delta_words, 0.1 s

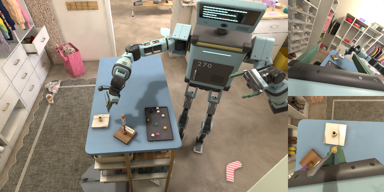R -237 916 820, -37 92 -14, -35 0 94, 11. L 454 616 684, -95 7 -30, -31 -27 91, 110. Base. Camera 1046, 0 71 71, 100 1 0

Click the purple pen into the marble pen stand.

R left 28 down 4 near 7 cw 1 tipleft 1 close 11 B500500500
